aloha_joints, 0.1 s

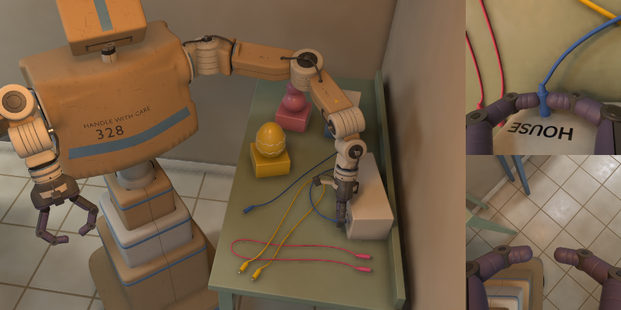R joints 137 39 -98 126 -84 13 -92, 401 -248 263, 45 1 -90, -2 -100 -2, 22, tips 0 -19 130, 0 19 130. L joints 95 46 -110 62 -56 18 70, 529 407 22, 26 -22 -94, -71 62 -34, 5, tips 0 11 128, 0 -11 130. Torso joints 440. Base. Camera 1087 -243 1056, -64 36 -68, 51 86 -2
[1.660, 0.811, -1.921, 1.074, -0.980, 0.312, 1.218, 0.04, 0.000, 0.011, 0.128, 0.000, -0.011, 0.130, 2.387, 0.686, -1.717, 2.199, -1.462, 0.230, -1.610, 0.17, 0.000, -0.019, 0.130, 0.000, 0.019, 0.130, 0.440, 0.000, 0.000, 0.000]

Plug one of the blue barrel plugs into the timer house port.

[1.663, 0.792, -1.934, 1.015, -0.979, 0.344, 1.187, 0.00, 0.000, -0.007, 0.115, 0.000, 0.018, 0.106, 2.386, 0.682, -1.718, 2.194, -1.461, 0.229, -1.612, 0.17, 0.000, -0.020, 0.130, 0.000, 0.019, 0.130, 0.440, 0.000, 0.000, 0.000]
